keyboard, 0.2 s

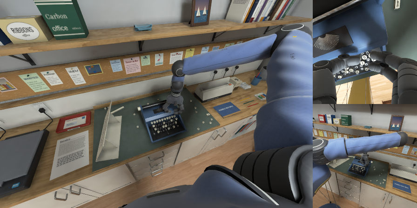R 124 647 550, -1 100 -1, 100 0 -5, 19, tips 0 -22 159, 15 20 160, -15 19 160. Base. Head -20 45. Camera 784, 0 71 70, 100 0 0

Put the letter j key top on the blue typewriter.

> d18 r11 w21 e21
